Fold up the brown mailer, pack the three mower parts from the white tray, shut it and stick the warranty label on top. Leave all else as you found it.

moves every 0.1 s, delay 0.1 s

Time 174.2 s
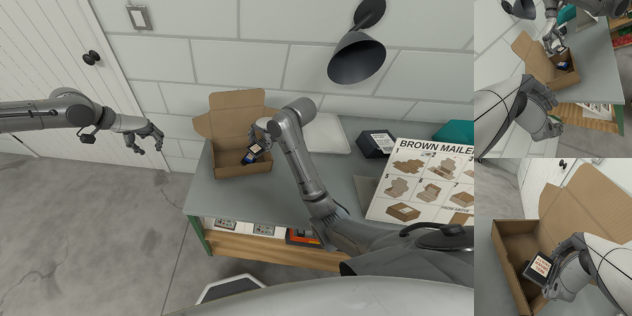C552 R513635372501600500429500570049t513518634i525583635m507583635r489547560e564635294 L426620355500600500413500451034t514475634i525424636m507424635r489457572e359536276 E487551

R444500501500486501500t501525495e489487523
R449500501500488501500t501525495
R469500501501493501500t501525495
R490499500501497501500t500525495
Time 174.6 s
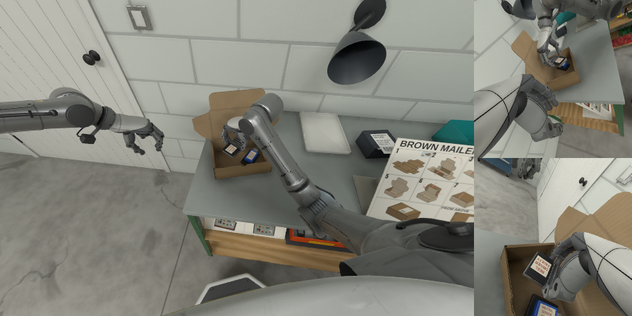C552 R494636373501600500418501558049t513518634i525583635m507583635r489547560e558631301 L426620355500600500413500451034t514475634i525424636m507424635r489457572e359536276 E487551

Rt500525495
R502498499t500525495
Rt500525495
Rt500525495
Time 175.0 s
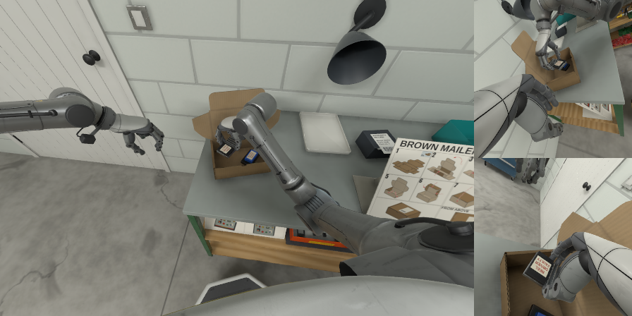C552 R493636373500600500418500557049t513518634i525583635m507583635r489547560e558631301 L426620355500600500413500451034t514475634i525424636m507424635r489457572e359536276 E487551

R501499500t500525495
R502499500t500525495
Rt500525495m500488497
Rt500525495
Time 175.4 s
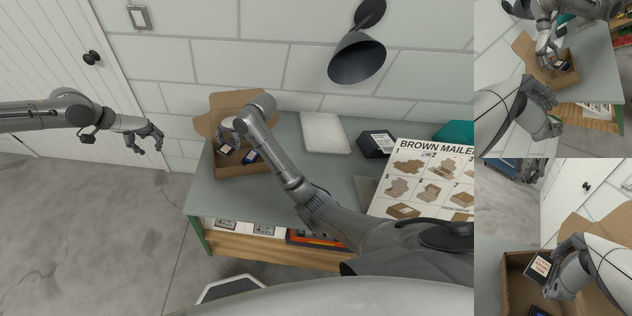C552 R493636374500600500418500557049t513518634i525583635m507583635r489547560e558631301 L426620355500600500413500451034t514475634i525424636m507424635r489457572e359536276 E487551

Rt500525495
Rt500525495
R501507499t500525495
R501522499t500525495
R502532499t500525495
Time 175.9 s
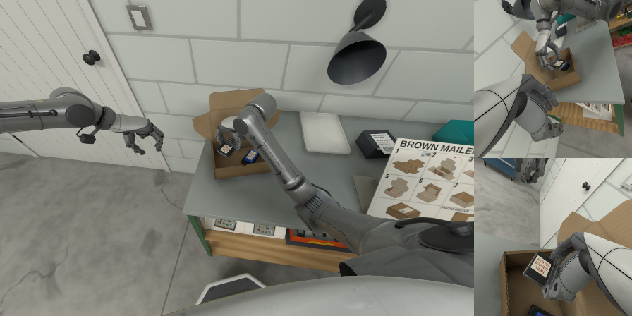C552 R493639374500600500418500557049t513518634i525583635m507583635r489547560e559632300 L426620355500600500413500451034t514475634i525424636m507424635r489457572e359536276 E487551

R502535499t500525495
R501534499t500525495
R500531498t500525495
R501525499t500525495
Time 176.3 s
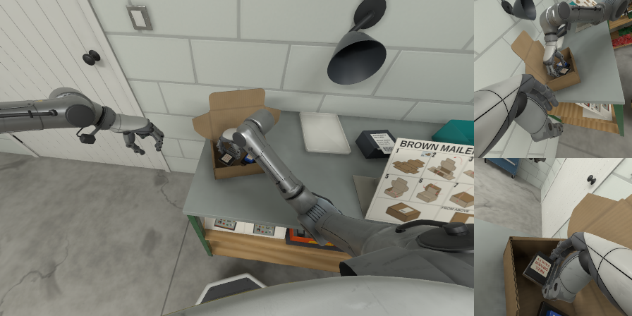C552 R493654374500600500418500557049t513518634i525583635m507583635r489547560e560635294 L426620355500600500413500451034t514475634i525424636m507424635r489457572e359536276 E487551

R501519499t500525495
R501511499t499525495
R501504499t499525495
Rt499525495
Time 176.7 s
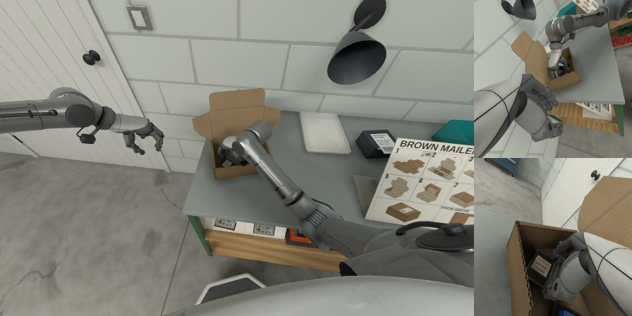C552 R493661374500600500418500557049t513518634i525583635m507583635r489547560e561636292 L426620355500600500413500451034t514475634i525424636m507424635r489457572e359536276 E487551

Rt499525495
Rt499525495
R501499500t499525495
Rt499525495
Rt499525495
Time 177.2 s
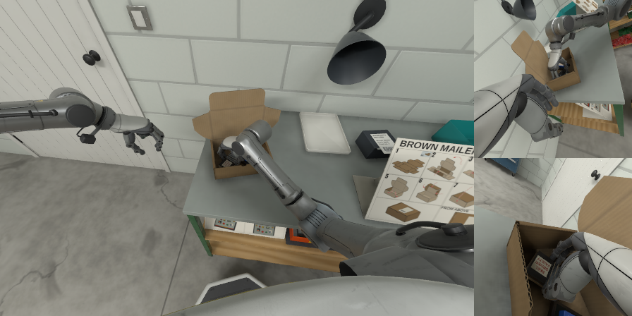C552 R493661374500600500418500557049t513518634i525583635m507583635r489547560e561636292 L426620355500600500413500451034t514475634i525424636m507424635r489457572e359536276 E487551

Rt499525495
R501499499t499525495
Rt499525495
Rt499525495
Rt499525495
Rt499525495
Rt499513498i500494499m500494498
Rt500499500i500499500m500499500
Ri500501500m500501500
hold
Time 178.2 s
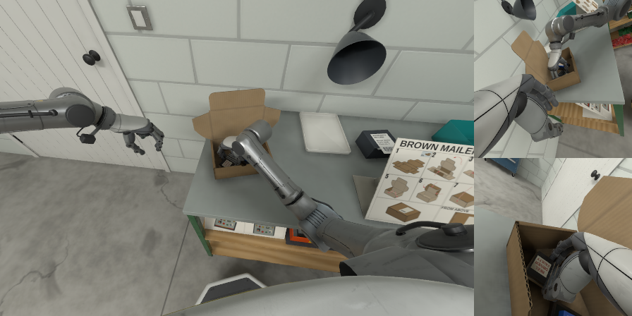C552 R493661374500600500418500557053t513516634i526584635m507584635r489547560e561636292 L426620355500600500413500451034t514475634i525424636m507424635r489457572e359536276 E487551

Rt500501500i500501500m500501500
Rt500499500i500502500m500501500
Rt499495500i500505500m500505500
Rt499493500i500507500m500507500r500498505
Rt499495500i500504500
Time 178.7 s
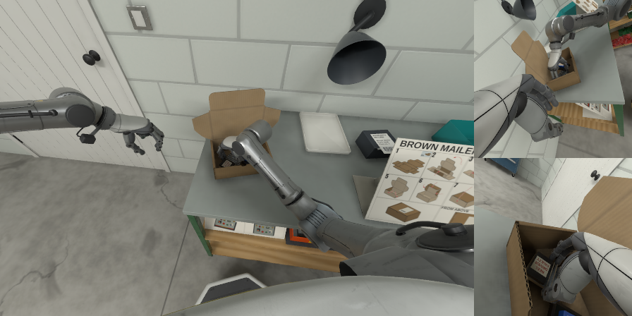C552 R493661374500600500418500557062t512511634i526589635m507589635r489546561e561636292 L426620355500600500413500451034t514475634i525424636m507424635r489457572e359536276 E487551

Rt500499500i500502500r500499506
Rr500499506
Rr500499505
R501490499
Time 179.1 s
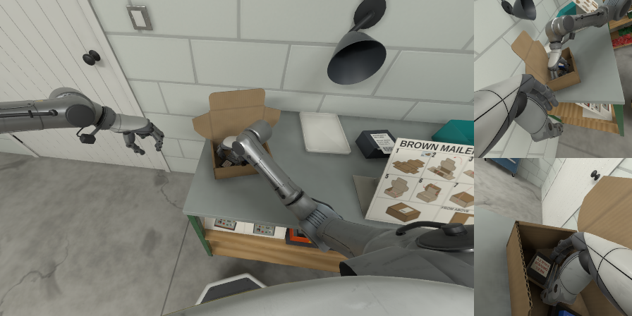C552 R493661374500600500418500557065t512510634i526591635m507592635r489544570e561636292 L426620355500600500413500451034t514475634i525424636m507424635r489457572e359536276 E487551

R501475499r500499502
R501463499
R501458499
R501457499
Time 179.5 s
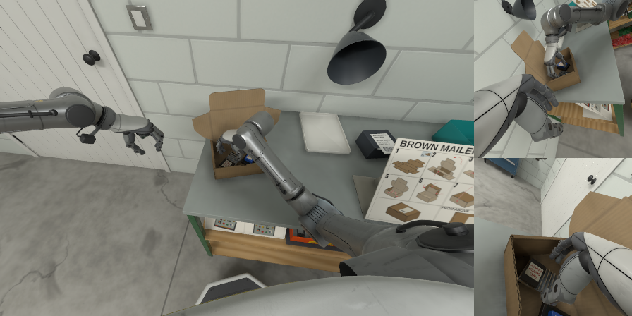C552 R493645374500600501418499557065t512510634i526591635m507592635r489543571e561634297 L426620355500600500413500451034t514475634i525424636m507424635r489457572e359536276 E487551

R501456499
R501466499
R501483500
hold
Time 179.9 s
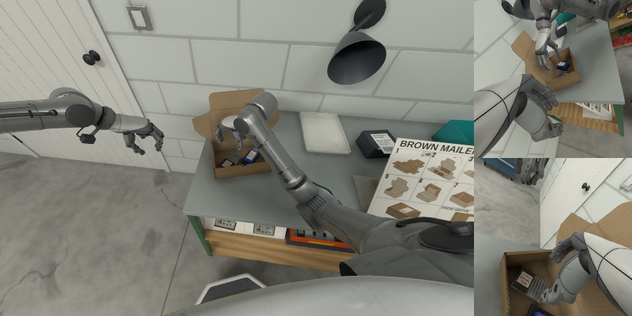C552 R493634374500600501418500557065t512510634i526591635m507592635r489543571e560630303 L426620355500600500413500451034t514475634i525424636m507424635r489457572e359536276 E487551

R501500499
hold
hold
R518496499498506505500t500501500i500498500m500498500 L518487503500492500500
R535492498496512509500t501505500i500494500m500495500 L535475507500484500500
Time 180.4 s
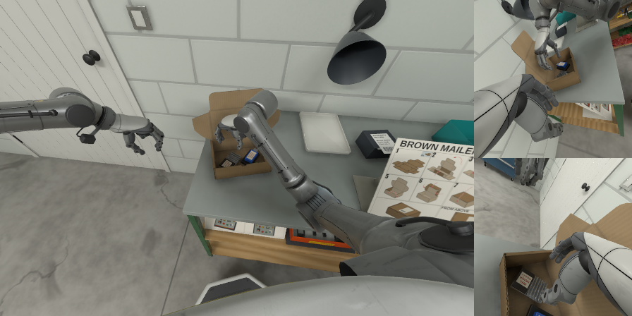C552 R494634373499600500418499557065t512510634i526591635m507592635r489543571e561631301 L426620355500600500413500450034t514475634i525424636m507424635r489457572e360534277 E487551

R544491498495515511500t501508500i500491500m500491500e513510482 L544469507500481500500
R543491498495515511500t502510500i500490500m500490500e510509483 L544469507500481500500
R540491499495515510500t502511500i500490500m500489500e510507486 L542470508500481500500
R538491501494515510500t502510500i500495500m500495500e509505489 L541471508501481500500
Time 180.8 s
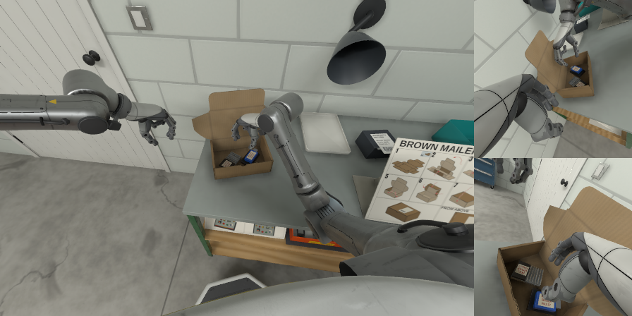C552 R510630373482598495434492574045t513520634i526581635m507581636r489543571e566635294 L443607359500600499430499428034t514475634i525424636m507424635r489457572e365529284 E487551

R536491504494515510500t500503500i500495500m500495500 L541471508501481500500
R535490507495515510500t500503500m500496500 L541471508500481499500
R533489510495515510500t500502499m500497499 L541470508500481499500
R531488513495515510500t501511498i499495499m499494498r500501497 L541470508500481500500
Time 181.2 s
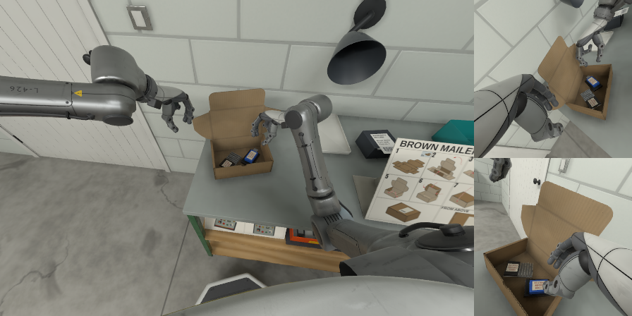C552 R526626375466594493454489588032t515526634i526574635m507574635r489543571e569636290 L461595362500600500453500412034t514475634i525424636m507424635r489457572e376527295 E487551

R528487517495515510500t500499500i499500500m500499500r500501500 L541470508501481500500
R526486519495515510500t500504500i500498500m500498500r500500499 L541472509501481500500
R525486521495515510500t499496501i501502501m500503501r500500502 L539476515500481500500e548483526
R524486523496515510500 L536482524500482500500e552486525
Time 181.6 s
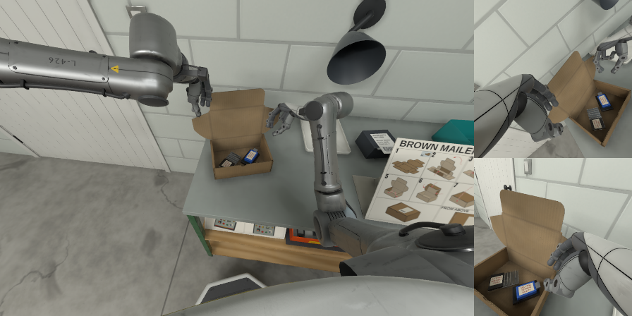C552 R537620383450587495476491597025t515531634i525572635m507572635r489544570e569634294 L479583367500600500480500402034t514475634i525424636m507424635r489457572e394520306 E487551

R523486525496515510500i500501500r500500501 L530492535500483501500
R522485525495516510500 L525501544501484500500
R521485524495516510500 L521506548501485500500
R519486522496514509500e493490516 L518507545501487500500
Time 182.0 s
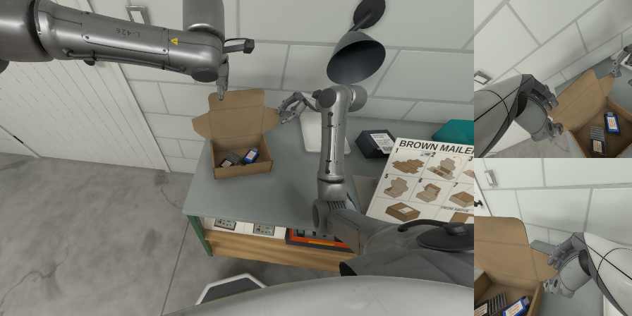C552 R548614395435576503503498600030t515528634i526573635m507574635r489544572e568630300 L493581386500600499508499400034t514475634i525424636m507424635r489457572e416521315 E487551

R512490513498509505500 L511504527501492500500
L502500509
hold
R498498497
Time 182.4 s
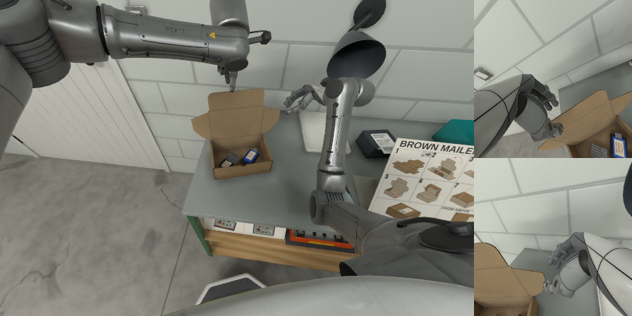C552 R551611399432573507510500599030t515528634i526573635m507574635r489544572e566629303 L496582393500600499515499401034t514475634i525424636m507424635r489457572e424523317 E487551

R499499498500500500500 L499500499501500500500
L500501499
L499507501
R499499499 L497517504
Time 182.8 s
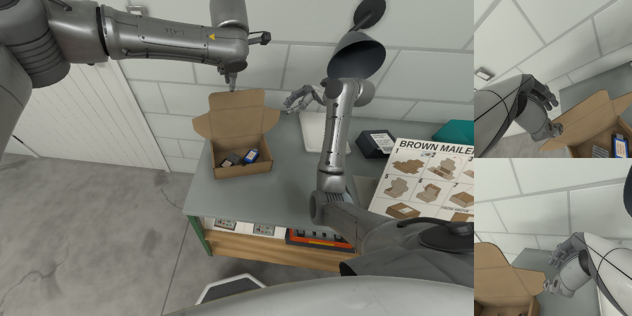C552 R551611399432573507511500599030t515528634i526573635m507574635r489544572e566629303 L496583393500600500515500401034t514475634i525424636m507424635r489457572e424524317 E487551

L497525505501501500500e503517504
L497525503e502515503
L499518499
L500508498
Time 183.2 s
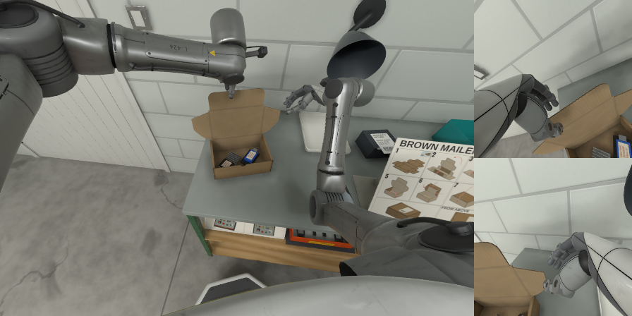C552 R551611399432573507511500599030t515528634i526573635m507574635r489544572e567629303 L495592395500600500514501401034t514475634i525424636m507424635r489457572e425529318 E487551

R500498498
hold
hold
hold
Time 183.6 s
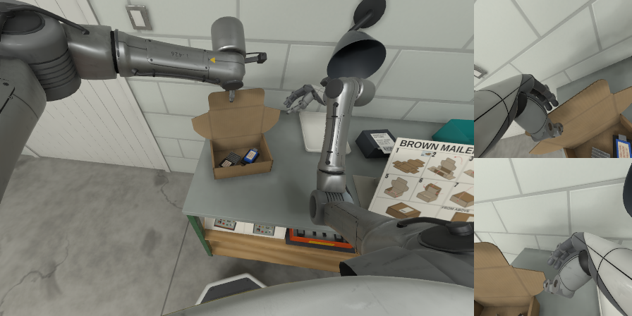C552 R551611399432573507511500599030t515528634i526573635m507574635r489544572e567629303 L495593395500600501514501401034t514475634i525424636m507424635r489457572e425529319 E487551

hold
L498498498
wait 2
L499499498
hold
Lt500499500i501502500m500501500
Lt501496500i501505500m500505500
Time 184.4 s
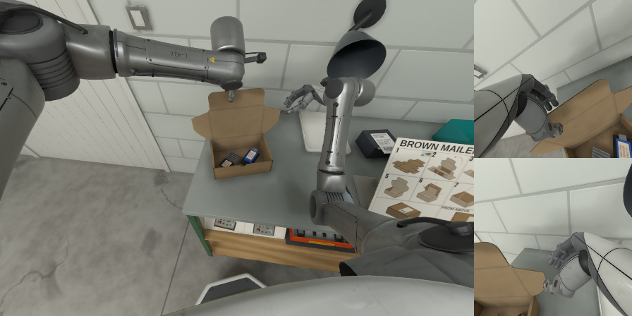C552 R551611399432573507511500599030t515528634i526573635m507574635r489544572e567629303 L495593395500600501514501401034t514475634i525424636m507424635r489457572e424529318 E487551

Li500505500
Lt501496500i500506500m500505500
Lt500497500i500506500m500505500
Lt500497500i500506500m500505500
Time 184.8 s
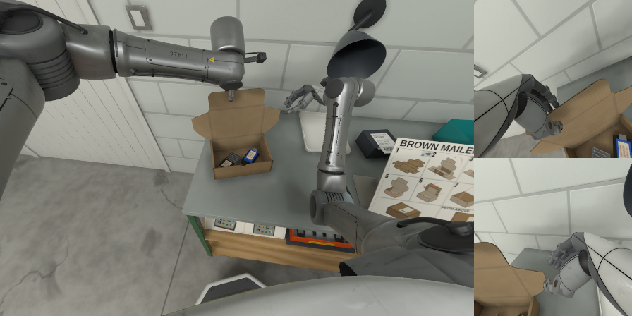C552 R551611399432573507511500599030t515528634i526573635m507574635r489544572e567629303 L495593395500600501514501401022t515470634i526432636m507430635r489457572e424529318 E487551

Lt500497500i500506500m500505500
Lt501497500i500506500m500505500
Lt501496500i500506500m500505500
Li500506499m500505500
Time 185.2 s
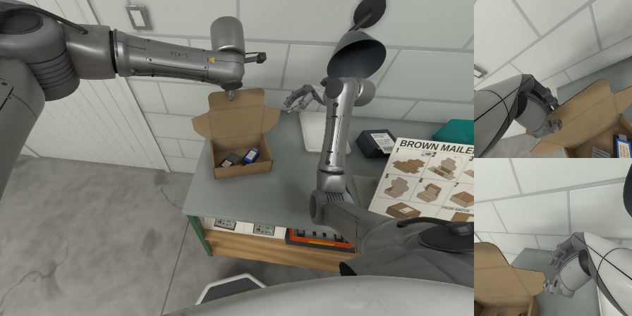C552 R551611399432573507511500599030t515528634i526573635m507574635r489544572e567629303 L495593395500600501514501401011t516466634i526440636m507437635r489457572e424529318 E487551

Lt501496500i500506499m500505500
Lt501496500i500504500m500505500
Lm500505500
Lt501496500
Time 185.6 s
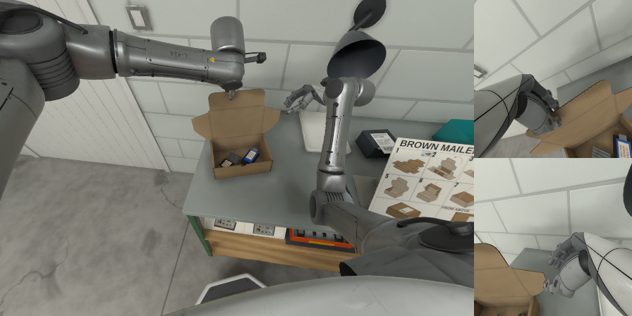C552 R551611399432573507511500599030t515528634i526573635m507574635r489544572e567629303 L495593395500600501514501401002t516462634i526444636m507442635r489457572e424529318 E487551

Lt500495499i499503499m500502499r500500499
Lt501485495i497509496m499506496r500500497
Lt502476490i496513494m499510493r500500497
Lt503474489i496513494m499511494r500500497
Lt502474489i496515494m499511494r500500497
Lt502475489r500500497
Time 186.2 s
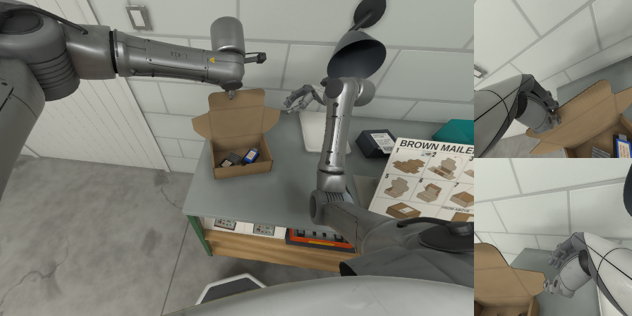C552 R551611399432573507511500599030t515528634i526573635m507574635r489544572e567629303 L495593395500600501514501401000t517459634i526446635m506445634r489457567e424529318 E487551

Lt502475489r500500497
Lt502474488i493513494r500499497
Lt502473488r500499497
L500499497501500500500t502473489r500499497
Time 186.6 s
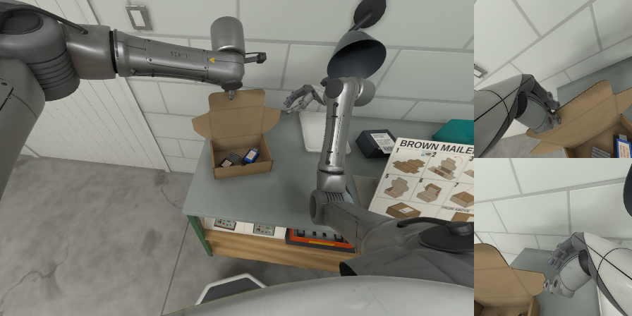C552 R551611399432573507511500599030t515528634i526573635m507574635r489544572e567629303 L495593395500600501514501401000t517460634i526446636m506446634r489456563e424529318 E487551

L500499492507500501500t502474489i496514494m500510495r500499498
L500500487514500502500t502474489r500499498
L501501484517500503500t502474489r500498499
L502502483517500503500t502474488
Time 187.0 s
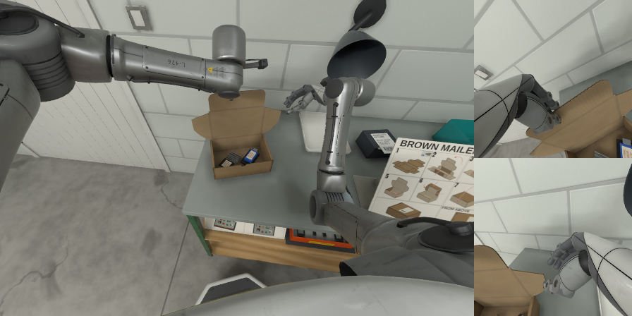C552 R551611399432573507510500599030t515528634i526573635m507574635r489544572e567629303 L495593392497598518514518403000t517460634i529446636m506446635r489454561e421530318 E487551

L502505484517500503500t502474488i493514493e498508501
L502507485517500502500t502474489e501511502
L501509486517500503500t502474489e503516503
L501511487517501503500t502475489i492515493e504518503
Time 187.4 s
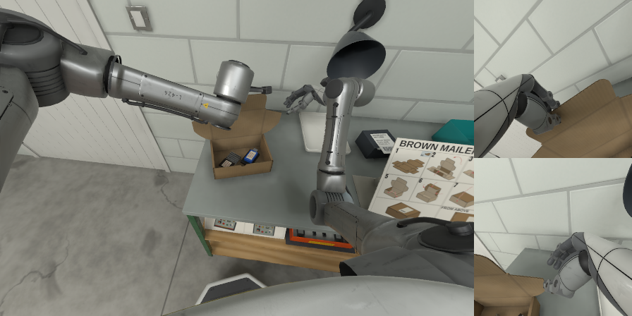C552 R551611399432573507510500599030t515528634i526573635m507574635r489544572e567629303 L496594387494592539514540409000t517459633i529446635m506446635r489453561e420534319 E487551

L501513488517501503500t502475489e506518503
L501515489517500503500t502475490e510521504
L501517490517500503500t502476490i495515494m499512493e512524504
L500519492517500503500t502477490i496516493e512525504
